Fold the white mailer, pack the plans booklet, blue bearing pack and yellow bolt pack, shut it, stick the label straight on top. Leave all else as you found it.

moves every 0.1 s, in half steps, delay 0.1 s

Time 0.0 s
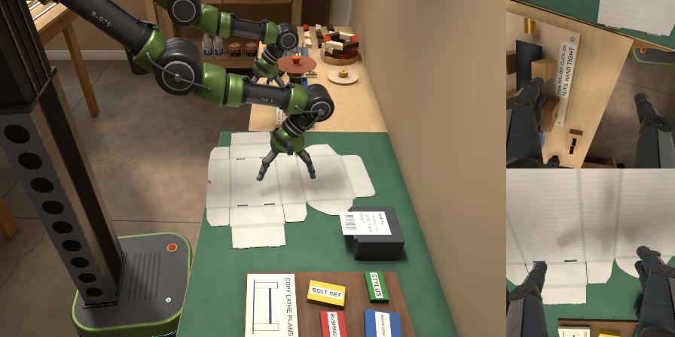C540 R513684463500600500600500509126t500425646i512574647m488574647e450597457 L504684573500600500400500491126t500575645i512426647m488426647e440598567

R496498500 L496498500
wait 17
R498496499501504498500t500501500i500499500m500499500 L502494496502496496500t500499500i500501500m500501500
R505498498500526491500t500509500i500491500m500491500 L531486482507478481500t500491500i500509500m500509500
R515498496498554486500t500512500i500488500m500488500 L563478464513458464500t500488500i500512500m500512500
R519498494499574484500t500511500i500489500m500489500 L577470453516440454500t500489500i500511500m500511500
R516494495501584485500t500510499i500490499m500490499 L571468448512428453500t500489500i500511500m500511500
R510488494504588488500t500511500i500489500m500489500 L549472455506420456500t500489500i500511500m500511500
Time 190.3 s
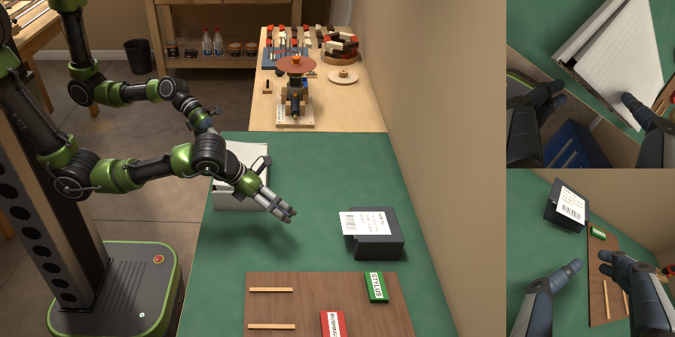C540 R513673416581543459508424435022t500480646i512519646m488519646e386655435 L462686492538587470554453430080t500553644i512454647m488458646e353658554

R551488532426446514500 Lt500480502
R547492537427446517500 Lt500479502
R543492539431448517500 Lt500478501
R530496530451462513500 Lt500478501
Lt500477501
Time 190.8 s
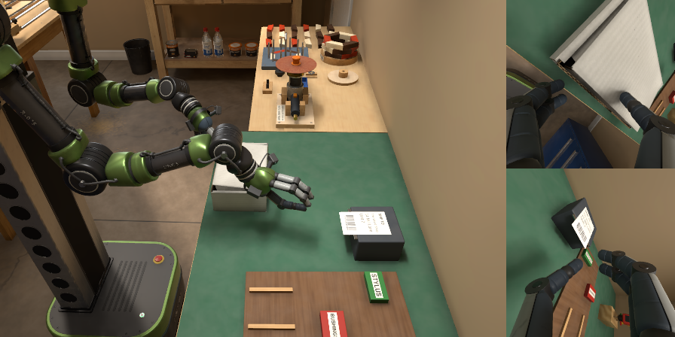C540 R521671422589534470530406481022t500480646i512519646m488519646e393652438 L462686492538587470554452430079t500552645i512454647m488458646e353658554

R506500505489492504500 Lt500477501
Lt500476500
Lt500476500
Lt500475500
hold
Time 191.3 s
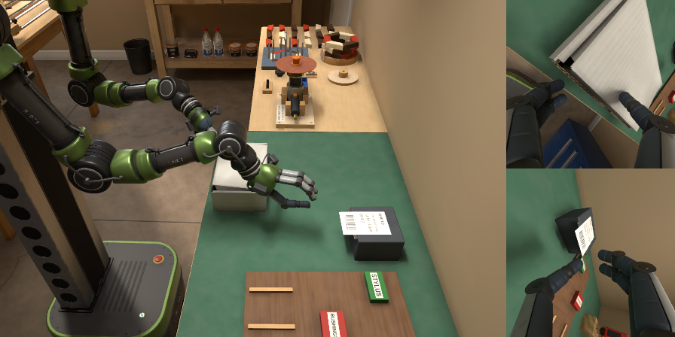C540 R523670424590534473533406491022t500480646i512519646m488519646e394652438 L463686492538587469554452430078t500550645i512454647m488458646e353658553

Lt500474499
R502500501
Lt500474499
Lt500474499
Lt500473499
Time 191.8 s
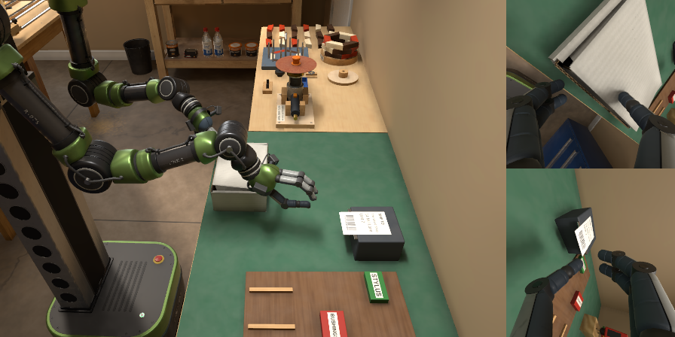C540 R523670424590534473533406490022t500480646i512519646m488519646e394652438 L463686491538587469554452430077t500550645i512454647m488458646e353658553

hold
hold
R487502487521516495500t500491500i500509500m500508500 L494520504t500472498
R470506474544532488500t500488500i500512500m500511500 L494506504
R456510467561544486500 L492486507
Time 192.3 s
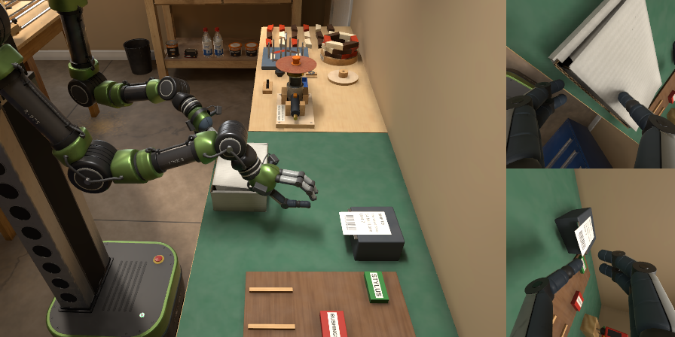C540 R522671423589534471531406484029t500476646i512522646m488522647e393652438 L463685491538587470554453430076t500549646i512454647m488458646e354658553

R448512465568550485500 L493464514510500507500t500487500i500504500m500505500
R444510470570550486500i500502500 L503446530504498502500t500499500i500512500m500512500
R441510475572550487500 L522434549496496496500t500509500i500512500
R438510480572548489500 L552436571484492487500t500512500i500512500m500505500
R438514485573548492500 L575450587477490479500i500505500m500504500
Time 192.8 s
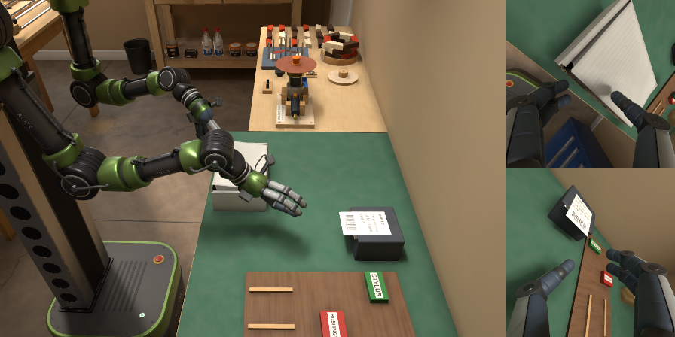C540 R511673416580544460506427432045t500468646i512531646m488530647e383655436 L466676498538587470555452431062t500545646i512466647m488468646e355659552

R437514491574546495500 L579470584475488479500t500499499i500499500m500500501
R437514496576546495500 L566486569479490480500t500488499i500504499m500506499
R437510505575544497500 L542500541487492487500t500498500i500502500m500501500
R437506511577542498500 L520510519t500492500
R435502519578540501500 L505516503t500495500
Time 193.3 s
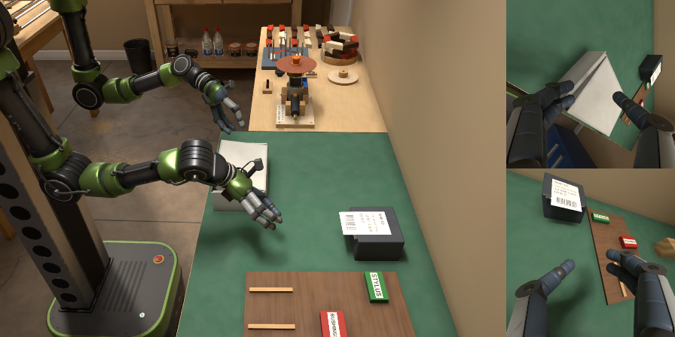C540 R500676415570561463481466408045t500468646i512531646m488530647e374658435 L478672509549578461553438441055t500541645i512469646m488471646e357659549

R435500523580538502500 L498520495t500495500
R436494530581536504500 L497522492t500495500
R437488536582534505500 L497520492t500495500
R438480543581532507500 L498516495t500494499i500504499m500504499
R438474547583528508500 L497508496t500485496i500512497m500512497
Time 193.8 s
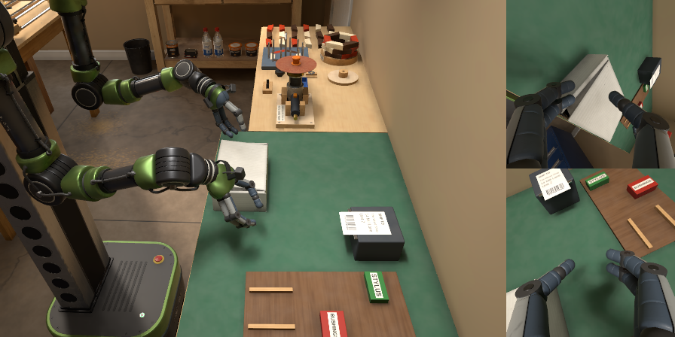C540 R487676421561578485457517411045t500468646i512531646m488530647e364659436 L478676508550578462552438442047t500534645i512469647m488470646e356659550

R440464553583526508500 Lt500496500i500503500m500503500
R441462555581522509500 Lt500502501i500497501m500496501
R449466557570518508500
R459480560559512507500
R471502562542508505500
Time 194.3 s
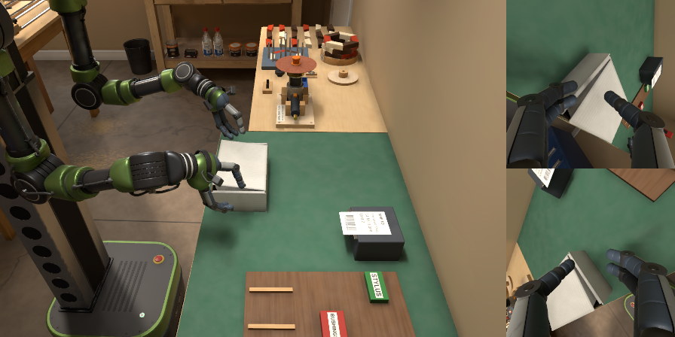C540 R475670432556581519442555440045t500468646i512531646m488530647e355659439 L478677508550578462552438442043t500530645i512471646m488471646e356659550

R483522565528504503500
R494540566 Li500499500
R500548563
R500538545
hold
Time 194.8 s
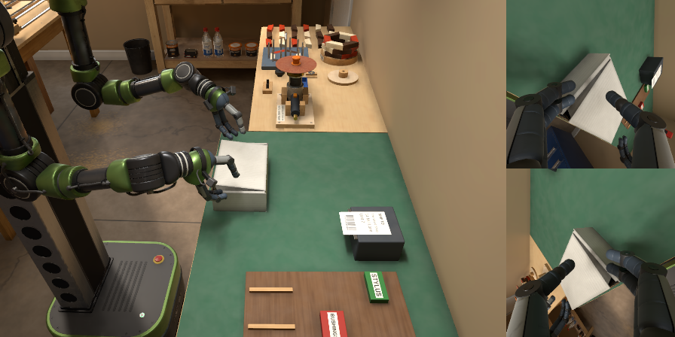C540 R473676446555578530439562451045t500468646i512531646m488530647e349659440 L478677508550578462552438442045t500531645i512470647m488470646e356659550

R497508510
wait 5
R497498501
hold
hold
R496502509 L496504494
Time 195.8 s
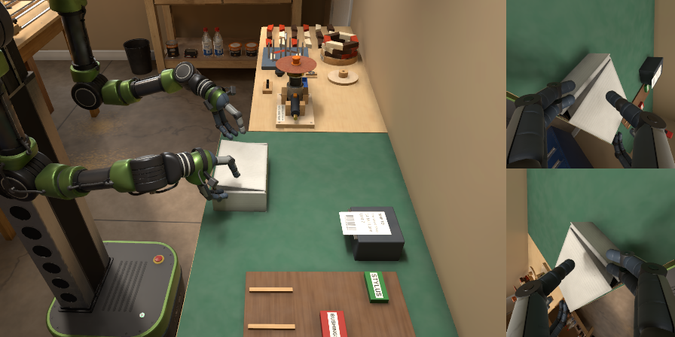C540 R473677447555578530439562451045t500468646i512531646m488530647e348659440 L478677508550578462552438442045t500531645i512470647m488470646e356659550

R496506516 L496506487
R496508521 L496508482500498500500
R499506520 L496506480
R500502518 L496502480
R500500518 L497500483
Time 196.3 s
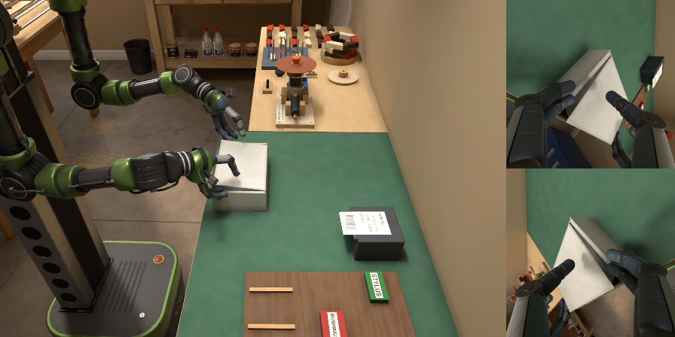C540 R473678450555578530439562451045t500468646i512531646m488530647e347659440 L478678505550578462553438442044t500531645i512470647m488470646e356659550

R501494512502500501500 L499494488
R502488510 L499488493499502502500
R501482507503498504500 L500482496498502504500
R502476505m500496500 L500478496
R503474504501498503500m500494500 L502474496498500504500m500505500
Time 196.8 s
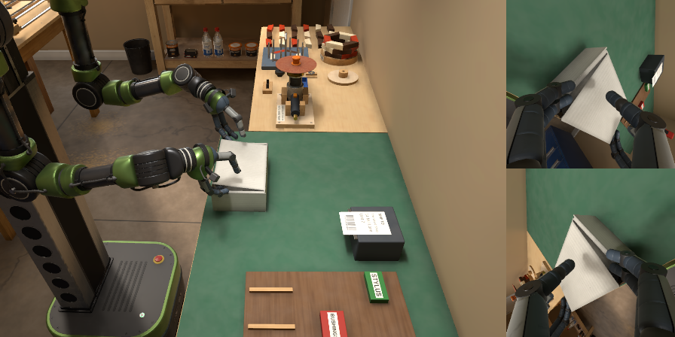C540 R474675451554578531439561450048t500468646i512531646m488536647e349659440 L478675504549579462553439442047t500531645i512470647m488465647e358659550

R503474504501498503500m500492499 L504474497498500504500m500506500
R503480504m500491499 Lm500507500
R501488503m500490499 L501488498m500508499
Rm500489499 Lm500509499
Rm500488498 Lm500510499
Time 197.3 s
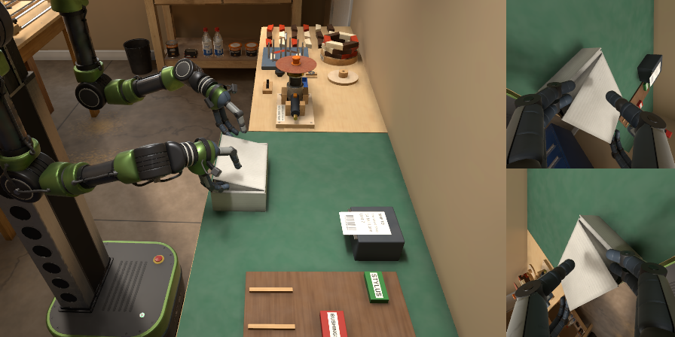C540 R474673451553579531438561450047t500468646i512531646m488535647e351659439 L479673504548579462554439441047t500531645i512470647m488465647e360659550

Rm500488498 Lm500511499
Rm500488498 Lm500511498
Rm500488498 Lm500511498
Rm500487498 Lm500511498
Lm500511498
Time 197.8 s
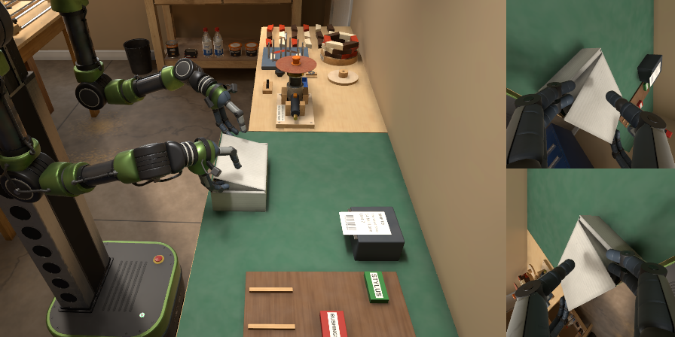C540 R474673451553579531438560450046t500468646i512531646m488532647e351659439 L479673504548579462554440441046t500531645i512470647m488468647e360659549

Rm500488497 Lm500511498
Rm500488497 Lm500511498
Lm500511498
Rm500489498
hold
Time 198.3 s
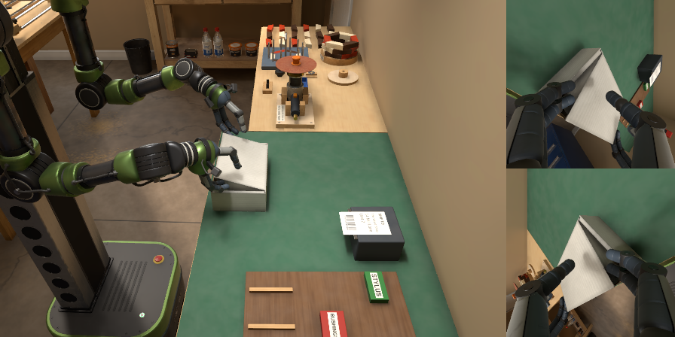C540 R474673451553579531438560449045t500468646i512531646m488530646e351659439 L479673504548579462554440441045t500531645i512470647m488469646e360659549

R500496504
R504488504504500502500 L503490495497500501500
R509476504503500504500 L507478495498502504500
R513468504502500505500 L513468496497502505500
R517464506504498506500 L518464496499504506500
R520464505503498508500 L521464495498504508500
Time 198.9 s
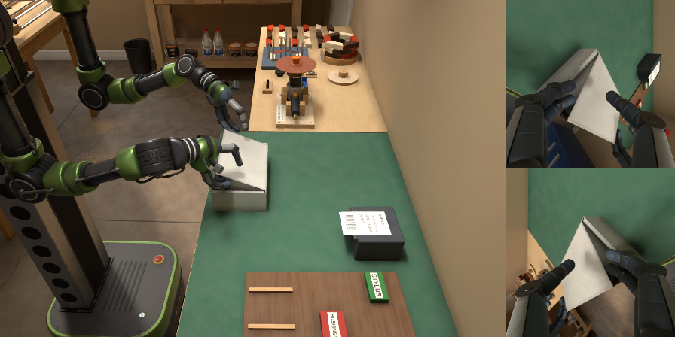C540 R476669451551580531437559449045t500468646i512531646m488530646e355659439 L481669504545580462554441440044t500531645i512470647m488470646e364659549

R521464504504496511500 L521464495499504511500
R522466504504496511500 L523466494499504511500
R525468504503496513500m500491499 L523468494498504513500
R527470504503496513500 L526470493498504513500
R527472504503494513500 L526472493498504513500m500508499
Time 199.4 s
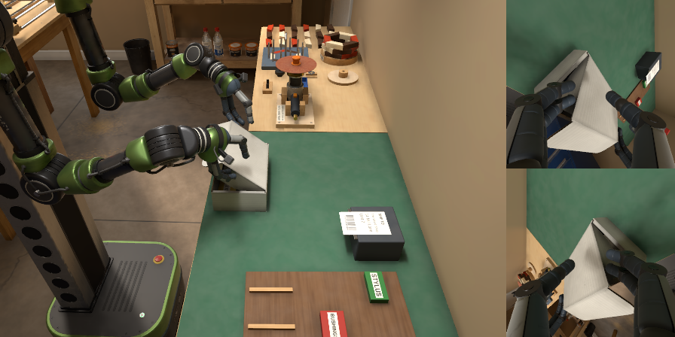C540 R481663451543584533434555448045t500468646i512531646m488529646e367659437 L485663503538584460557445438044t500531645i512470647m488470646e375659547

R527474504504496511500 L526474493499504511500
R525476504502496510500 L526476493499504511500
R519482503m500492499 L519482494
L509488496
hold
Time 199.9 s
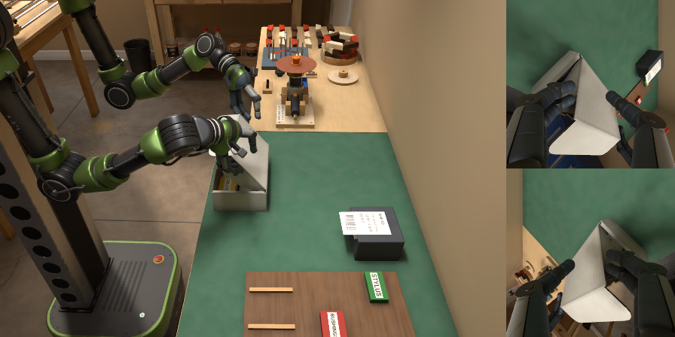C540 R485659451537586535433551446045t500468646i512531646m488529646e376657435 L490659503531586460558449437044t500531645i512470647m488470647e385657546

Lm500508499
Rm500493499
hold
R497498501m500493499 L497498501
R497498492 L497498510
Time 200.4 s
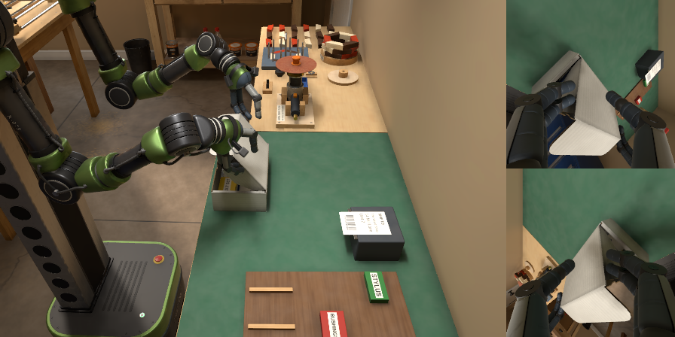C540 R485658450537586535433551446045t500468646i512531646m488529647e376657435 L490659503531586460558449437044t500531645i512470647m488470647e385657546

R491498473t500493500i500507501m500502500 L496498525t500495500i500505500m500503499
R479496447t500485500i500516500m500513500 L492500547m500501500
R455500433502502501500t500477500i500523500m500526500 L487506563501502498500i500505500m500497500
R421510438503506504500t500479500i500522500m500527500 L477516564504510491500t500499500i500501500m500500501
R388524455504512506500 L465530552509520482500t500494498i500505499m500506499
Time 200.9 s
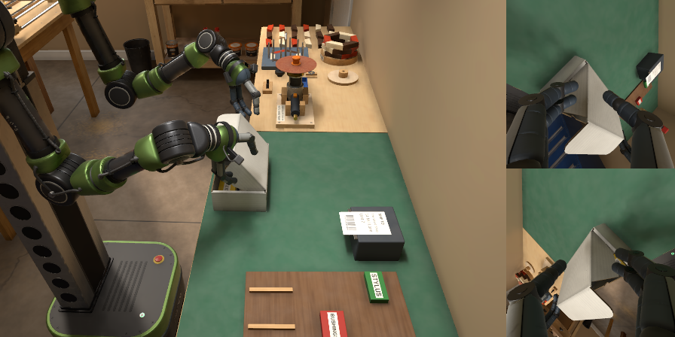C540 R480659441537586535432551447085t500448646i512551647m488548647e372658434 L489660511532586460557449436037t500527645i512474647m488471646e382658548

R361536473504516509500 L454544533514534471500t500498500i500502500m500502500
R352546491505518512500 L445556515521544463500t500497500i500503500m500502500
R357554513504520513500 L441564502524552456500t500490497i500508498m500508498
R374566538506522514500m500501500 L440570495526556453500t500499500i500501500m500501500
R391576562505524516500 L439572492525558450500t500502501i500499500m500501500
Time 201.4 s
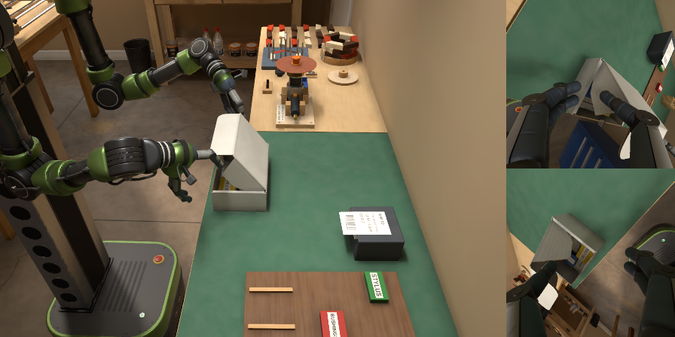C540 R453668440535587534422547459099t500442646i512558647m488557647e344658443 L478671515541582461522449417022t500518643i512481645m488479645e369659549

R411580579506524514500 L448562492521550457500i500496501m500498501
R432574582504520513500 L465540494514534471500
R454560575504516511500
R477542560
R496526545501506503500 L498502499
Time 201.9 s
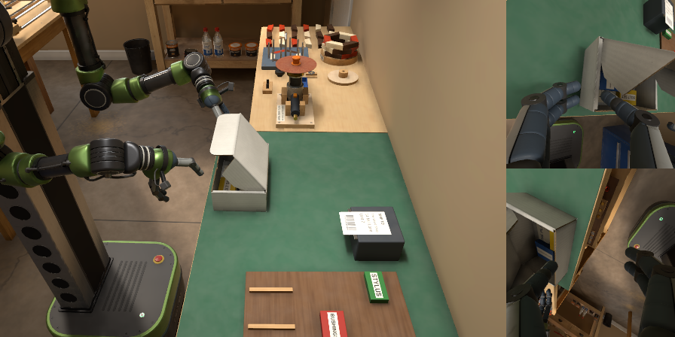C540 R440682455532589532414541471099t500442646i512558647m488558647e322653443 L472678514547578458493456410030t500524645i512477646m488477646e363659548

R509514536
R516506530
R519502530
R517502529
R517502529
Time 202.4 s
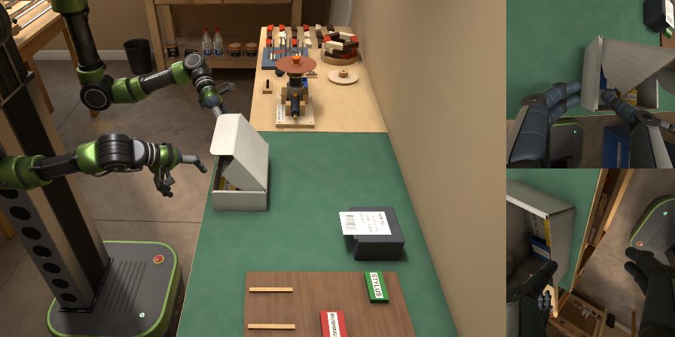C540 R443684461532589532413541472099t500442646i512558647m488558647e324653438 L472679514547578458493456410030t500524645i512477646m488477646e363659548

R515502523
hold
hold
hold
R499498502
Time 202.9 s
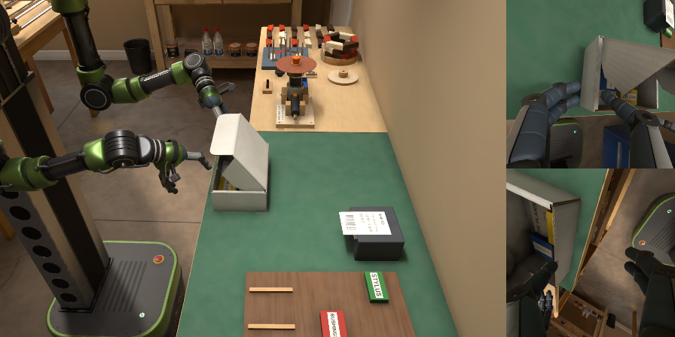C540 R445684464532589532413541472099t500442646i512558647m488558647e326654437 L472679514547578458493456410030t500524645i512477646m488477646e363659548

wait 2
R514502498501502503500 L499510497
R532504498503504504500 L499520493
R544510497504506506500 L501528489
R548516497504506506500 L501528489
R544524497503506508500 L500526491
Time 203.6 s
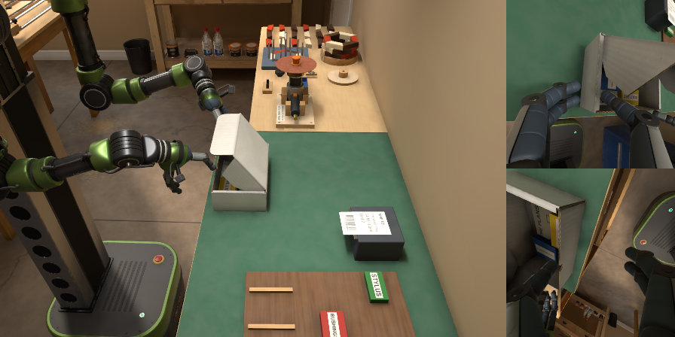C540 R450686464530590532412539474099t500442646i512558647m488558647e333656437 L472682513547578458493456410030t500524645i512477646m488477646e362659548

R538532499504508509500 L498522495
R526538502503506508500 L496518498
R517542502502504505500 L497516501
R509542500
R504542500
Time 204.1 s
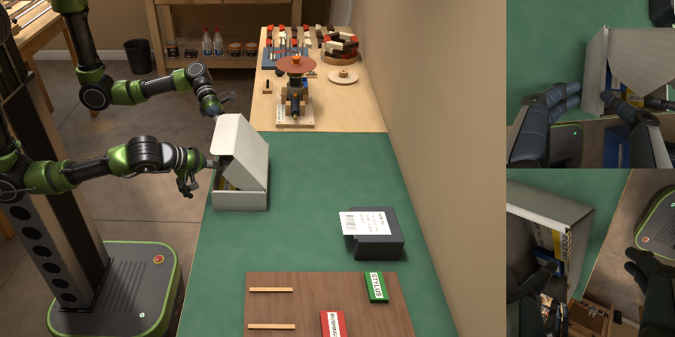C540 R456693464527591533409535479099t500442646i512558647m488558647e340658438 L473686512547578458493456410030t500524645i512477646m488477646e362659548

R503536499 L498506499
R502530501
R500524500
R500518500
R498512499
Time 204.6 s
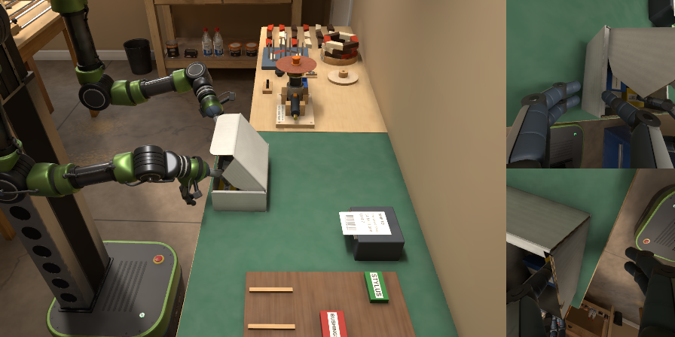C540 R457699464527591533409535479099t500442646i512558647m488558647e340658438 L473686512547577458493456411031t500525645i512477646m488477646e362659548

hold
R503504499
R510504498 Lt500498500
R516502499
R519502498
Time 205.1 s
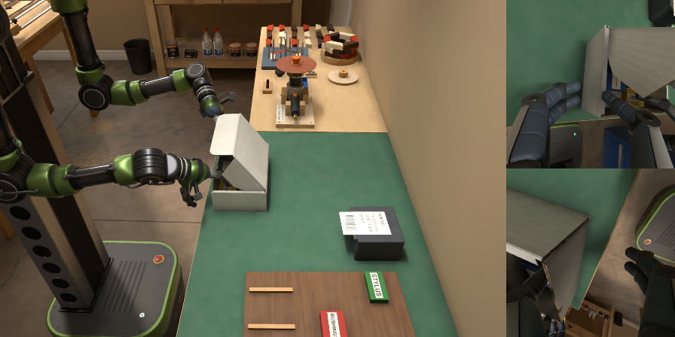C540 R458700464527590533409536479100t500440646i512558647m488558647e341658438 L473686512547577458493456411031t500525645i512477646m488477646e362659548

R519502498t500501500
R519502498
hold
hold
R503502499
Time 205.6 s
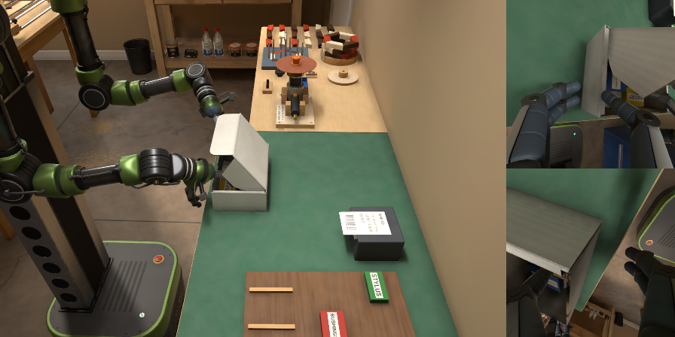C540 R461700464527590533409536479099t500441645i512558647m488558647e344658438 L473686512547577458493456411031t500525645i512477646m488477646e362659548

hold
hold
R496496500
R488492501
R479492501 Lt500498500
R475494501
